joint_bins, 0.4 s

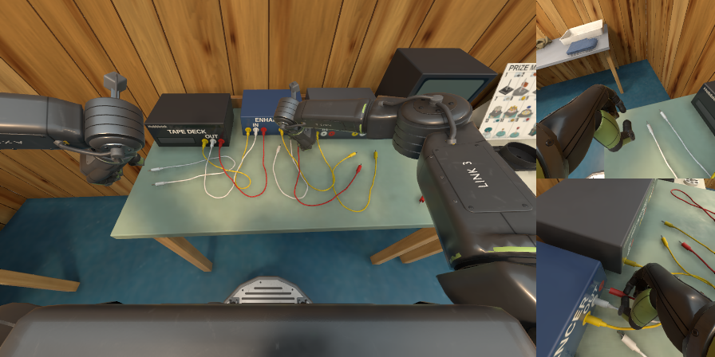R joints 90 13 -110 70 -115 81 -14, 629 -108 840, 46 23 -86, 0 -97 -26, 0, tips 17 36 106, 19 53 108, 6 44 67, -10 41 60, -22 40 54. L joints 133 55 -133 135 -103 104 -1, 385 339 979, 39 7 -92, 19 -98 0, 7, tips 17 -31 106, 18 -63 108, 6 -44 74, -10 -40 66, -22 -39 60. Torso joints 368. Base. Head 0 54. Camera 96 1 1327, 59 0 -81, 0 -100 0

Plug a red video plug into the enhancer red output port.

126 124 130 114 135 129 115 0 128 128 128 128 128 128 128 128 128 128 128 128 128 128 128 128 128 128 128 128 128 128 18 128 128 128 128 128 128 128 128 128 128 128 128 128 128 128 128 128 128 128 128 128
